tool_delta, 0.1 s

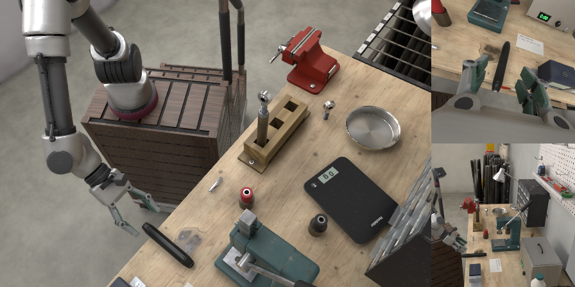R -249 856 318, 58 67 -47, -61 -2 -79, 66. Camera 950, -6 84 53, 100 7 0

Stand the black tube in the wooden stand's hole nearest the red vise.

R497501506500500503500
